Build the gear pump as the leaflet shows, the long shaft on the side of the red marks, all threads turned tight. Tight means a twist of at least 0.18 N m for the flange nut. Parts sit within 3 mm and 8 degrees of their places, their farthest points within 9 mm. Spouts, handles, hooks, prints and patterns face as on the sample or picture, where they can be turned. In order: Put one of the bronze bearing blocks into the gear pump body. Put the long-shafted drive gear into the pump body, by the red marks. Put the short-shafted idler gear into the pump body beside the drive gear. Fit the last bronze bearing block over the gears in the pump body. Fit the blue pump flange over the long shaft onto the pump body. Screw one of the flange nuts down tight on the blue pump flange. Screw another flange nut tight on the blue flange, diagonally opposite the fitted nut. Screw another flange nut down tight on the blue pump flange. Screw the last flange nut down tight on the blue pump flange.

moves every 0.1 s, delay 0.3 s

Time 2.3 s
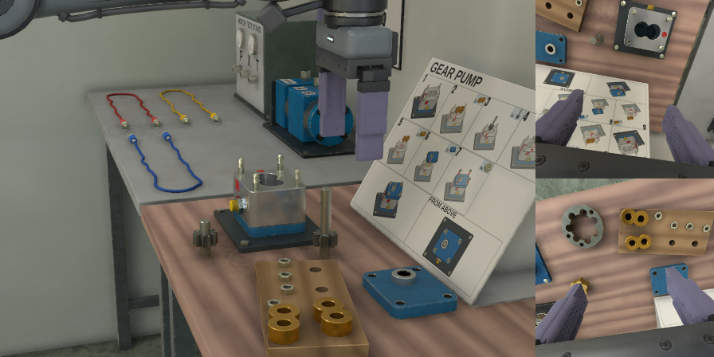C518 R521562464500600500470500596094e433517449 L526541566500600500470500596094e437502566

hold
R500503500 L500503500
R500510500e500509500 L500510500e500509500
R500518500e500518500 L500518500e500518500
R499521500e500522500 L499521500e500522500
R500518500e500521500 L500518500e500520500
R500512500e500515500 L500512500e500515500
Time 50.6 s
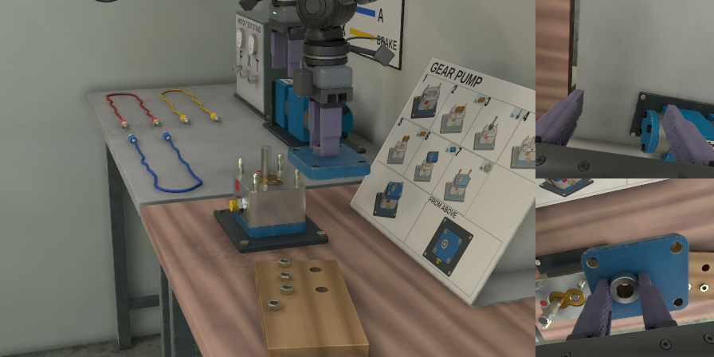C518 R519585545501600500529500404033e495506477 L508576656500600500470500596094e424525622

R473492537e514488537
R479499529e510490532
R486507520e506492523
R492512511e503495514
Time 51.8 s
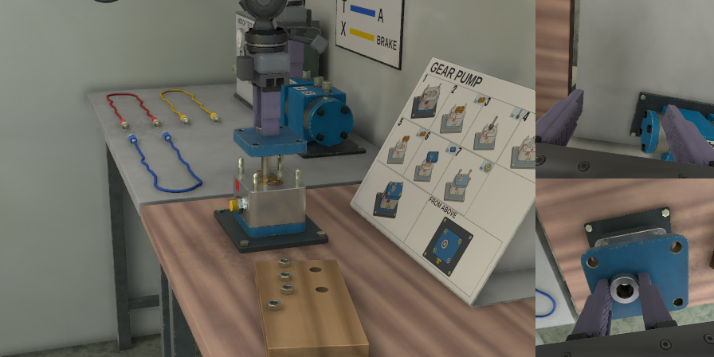C518 R498585572500600500530500404033e509496503 L508576656500600500470500596094e424525622

R500508500
R500509501
R500510500
R500511500
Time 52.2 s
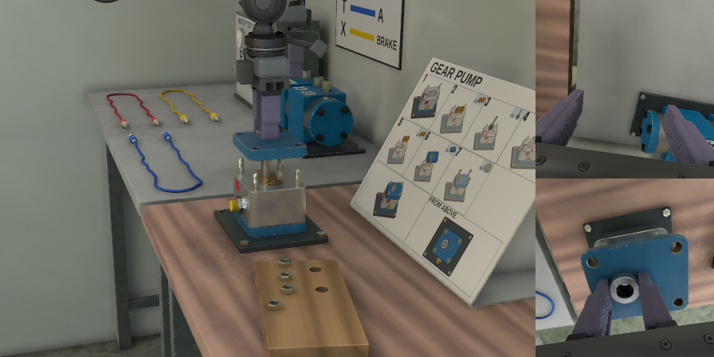C518 R498587572500600500530500404033e508496503 L508576656500600500470500596094e424525622

R500510500
R500510500
R500512500
R500513500
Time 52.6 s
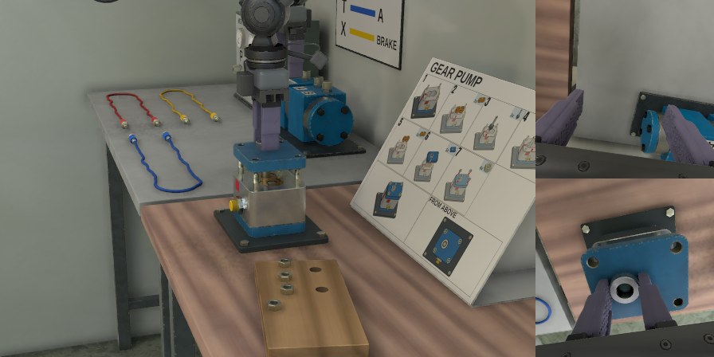C518 R498592573500600500530500404033e507498504 L508576656500600500470500596094e424525622

R500510500
R500508500
R500507500
R500505500
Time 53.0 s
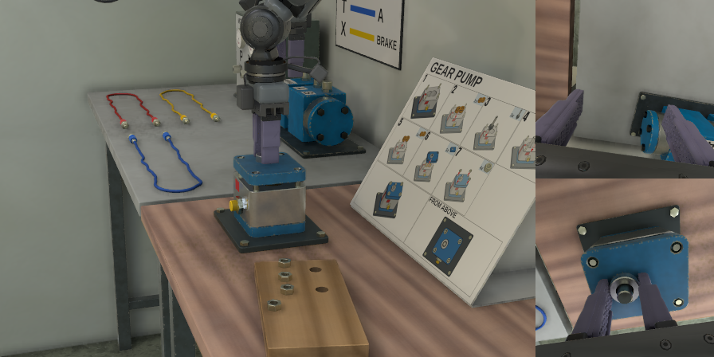C518 R498598573500600500530500404033e505499504 L508576656500600500470500596094e424525622

R500504500
hold
R500504499
hold
hold
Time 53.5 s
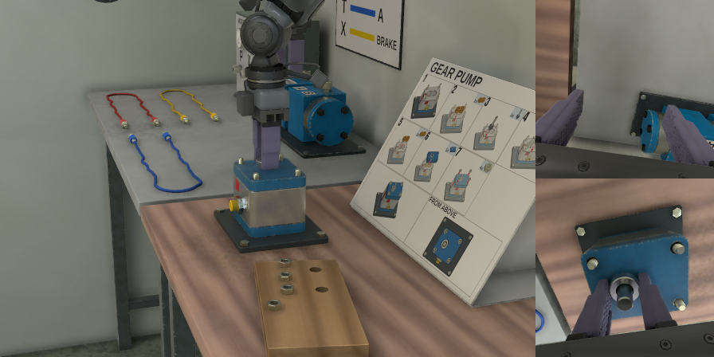C518 R498600573500600500530500404033e504500505 L508576656500600500470500596094e424525622

R500502499
R500500499500500500511
hold
hold
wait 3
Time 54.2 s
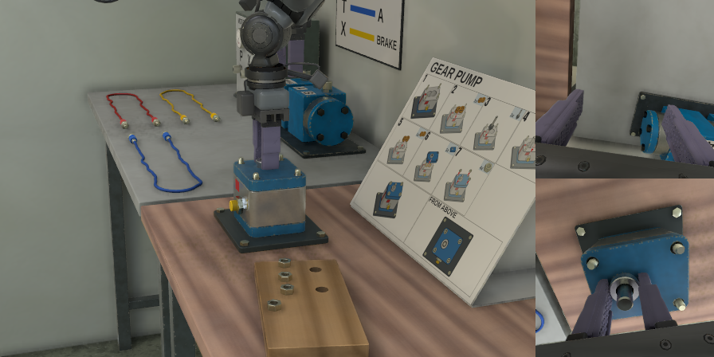C518 R498600573500600500530500404034e505500505 L508576656500600500470500596094e424525622

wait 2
R500493500
R500485500
R501476498500499500500
R501470495500497500487
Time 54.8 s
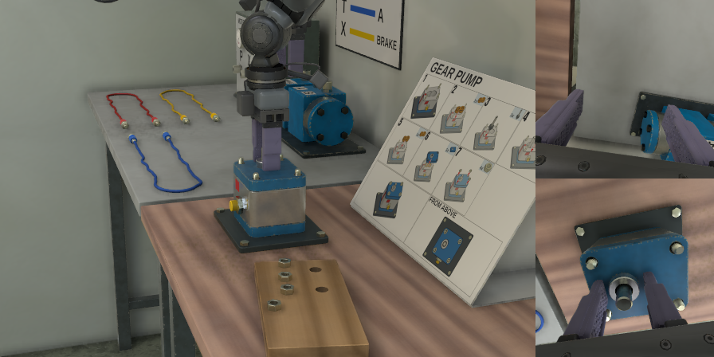C518 R498599572500600500530500404044e505500505 L508576656500600500470500596094e424525622

R502475487500492500500
R503486476500487500500
R504498463499481500500
R505507454499475500500
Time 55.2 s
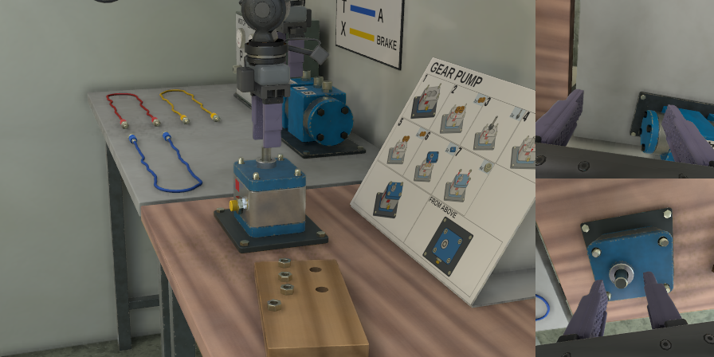C518 R498588571500600501533500406044e507497502 L508576656500600500470500596094e424525622

R506514451500472501500
R506519450500471501500
R506523450500470500500
R506525452501470500500
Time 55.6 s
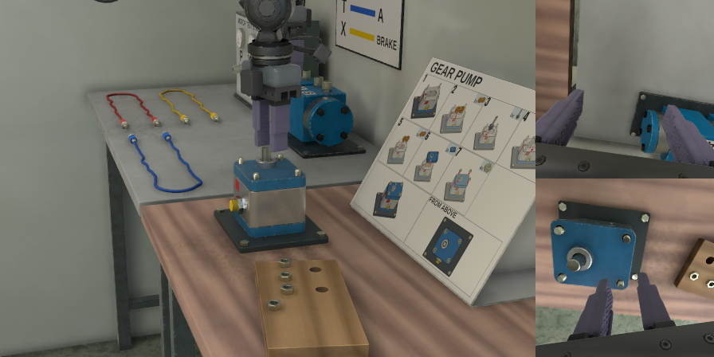C518 R500588554500600500562500421031e511493488 L508576656500600500470500596094e424525622

R506527454501471500500
R506527456500472500500
R504527464500477500500
R503526474500483500500
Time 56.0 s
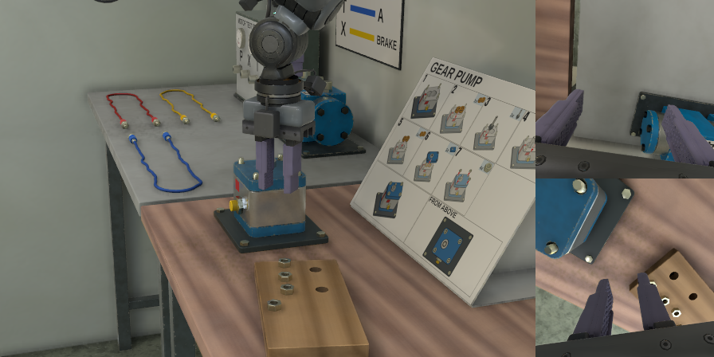C518 R503599532500600500590500456031e509488471 L508576656500600500470500596094e424525622

R501522486500490500500
R501516496
R500509500
R500503500500500500500
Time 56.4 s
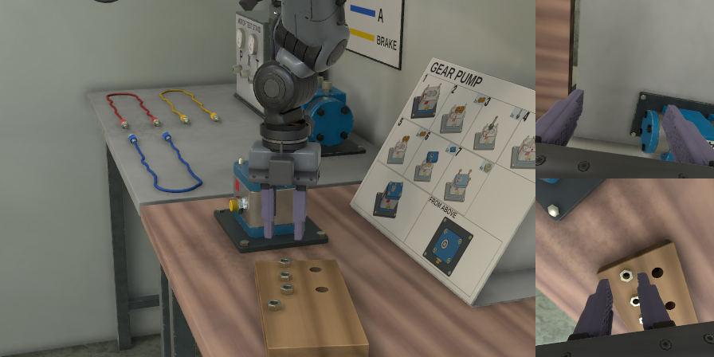C518 R505611517500600500599500486031e507487464 L508576656500600500470500596094e424525622

hold
hold
R500503500500500500496
R500507500
R500510500
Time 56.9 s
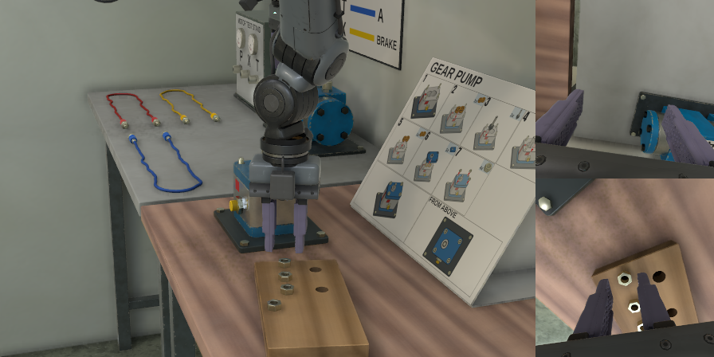C518 R505614517500600500599500488031e506489465 L508576656500600500470500596094e424525622

R500511500
R500509500
R500507500
R500504500
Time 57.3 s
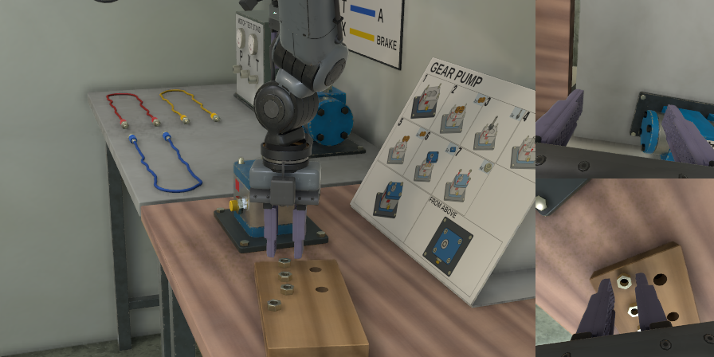C518 R505617517500600500599500488027e505490466 L508576656500600500470500596094e424525622

hold
hold
R500500500500500500473
hold
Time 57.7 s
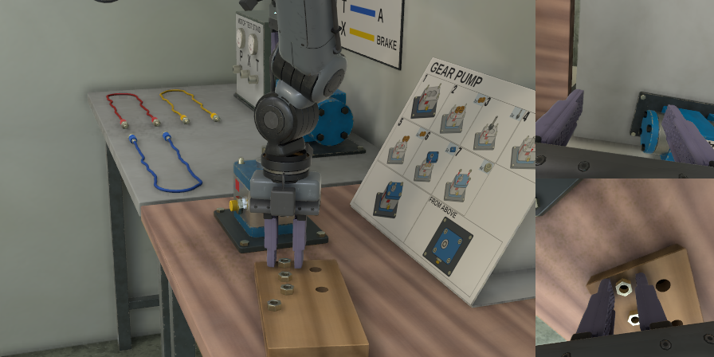C518 R505620517500600500599500488027e505492468 L508576656500600500470500596094e424525622

hold
hold
hold
hold
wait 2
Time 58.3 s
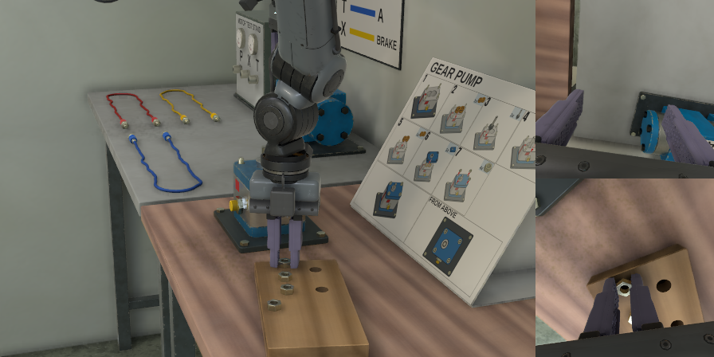C518 R505620517500600500599500488016e505492468 L508576656500600500470500596094e424525622

R500494500
R500487501500499500500
R500477505500496500500
R497469511500491500500
R494468520500484500500e513484506
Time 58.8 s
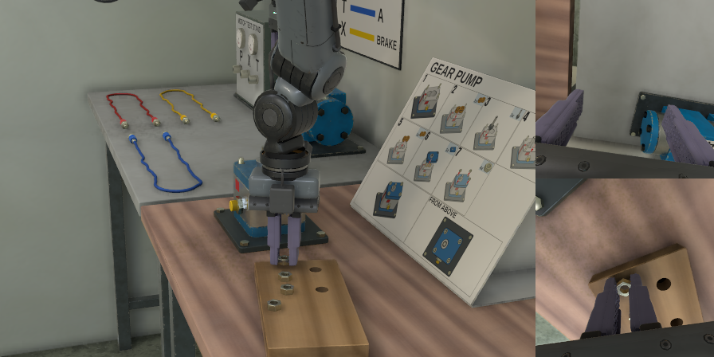C518 R505618517500600500599500488016e505492468 L508576656500600500470500596094e424525622

R492472528500477500500
R491476533500473500500
R490478534500472500500
R489479534499472500500
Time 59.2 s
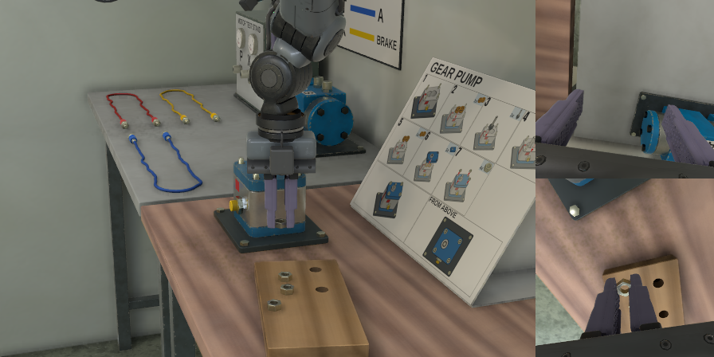C518 R503605524500600500600500507016e509486467 L508576656500600500470500596094e424525622

R489480535499471500500
R489482537500471500500
R490484537500472501500
R489485537500472501500
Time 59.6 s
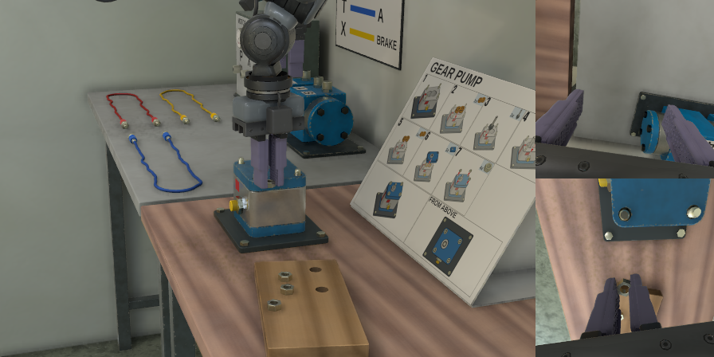C518 R498595539500600500587500549016e515482478 L508576656500600500470500596094e424525622

R489487538500471500500
R489491538500471500500
R489495539500472500500
R489500536500475500500
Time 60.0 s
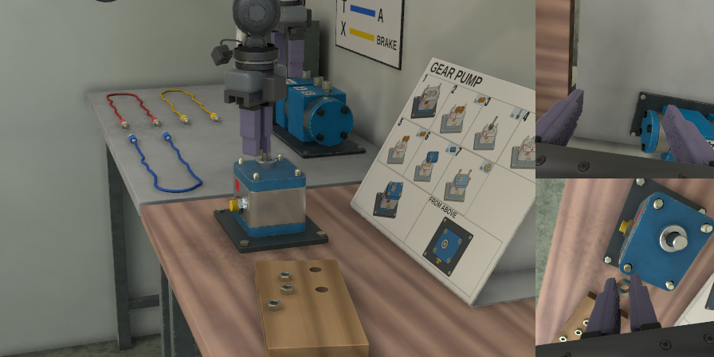C518 R494588556500600500558500582016e519479495 L508576656500600500470500596094e424525622

R490506531500478500500
R494514522500484500500
R496521513500491500500
R498520505501496500500
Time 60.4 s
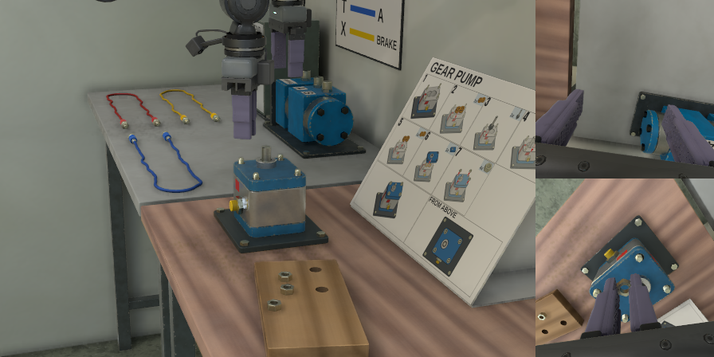C518 R489587572500600500520500598016e518478514 L508576656500600500470500596094e424525622

R499514501
R501507500
hold
hold
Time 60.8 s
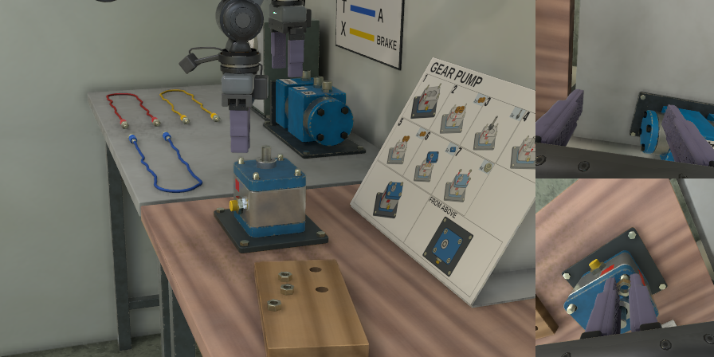C518 R487595577500600500507500600016e514481523 L508576656500600500470500596094e424525622

hold
R500502500
R500503500
R500503500
R500503500
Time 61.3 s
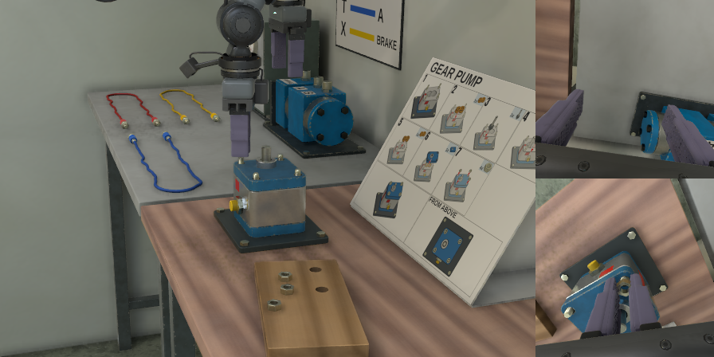C518 R487596577500600500507500600016e513482523 L508576656500600500470500596094e424525622

R500503500
R500503500
hold
hold
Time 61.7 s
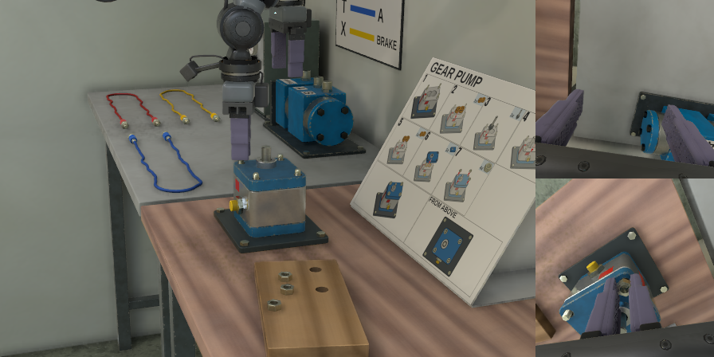C518 R487598577500600500507500600016e513483523 L508576656500600500470500596094e424525622

R500501500500523500500
R500501500500546500500
R500501500500554500500
R500501500500555500500
R500501500500555500500
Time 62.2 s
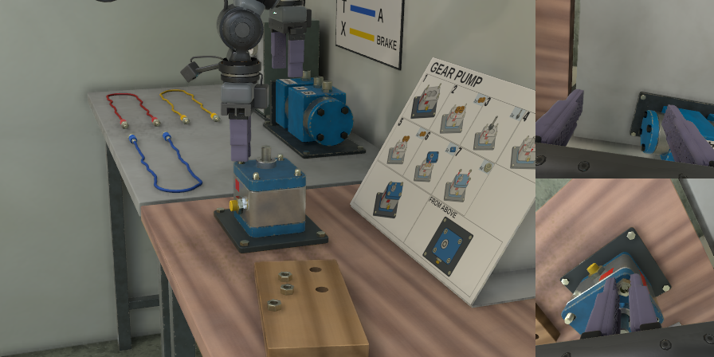C518 R487598577500600500521500598016e512485522 L508576656500600500470500596094e424525622

R500501500500555500500
R500501500500555500500
R500501500500555500500
R500501500500554500500
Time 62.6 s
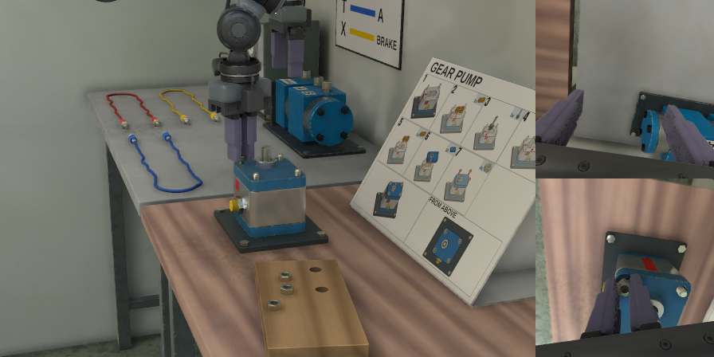C518 R487598577500600500587500550016e508493515 L508576656500600500470500596094e424525622

R500501500500554500500
R500501500500554500500
R500501500500555500500
R500501500500555500500
